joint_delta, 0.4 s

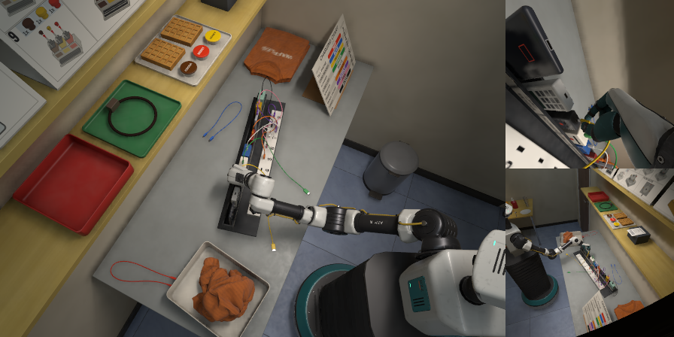R joints 40 15 71 -19 -70 -9, 611 -471 141, -6 -57 -82, 99 -14 2, 0, tips 17 37 124, 17 55 125, 7 45 63, -10 43 56, -22 42 51. Torso joints 366. Base. Camera 560 107 1352, 0 -45 -89, -100 -3 2

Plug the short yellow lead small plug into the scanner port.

R520498464494487519500t501510497i501490496m500500500r500499501l500500500 B500500500
